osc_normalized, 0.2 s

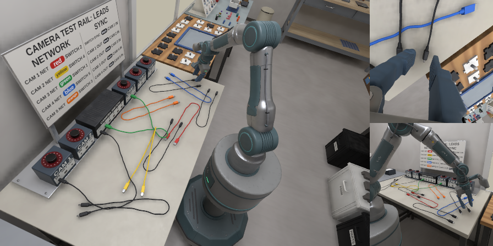R 224 -594 53, 11 -32 -94, 29 -89 34, 34. Base. Camera 483 512 842, -16 -65 -74, -98 5 17

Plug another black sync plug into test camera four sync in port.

[-0.006, -0.001, -0.010, 0.008, 0.003, -0.012, 0.24, 0.000, 0.000, 0.000]
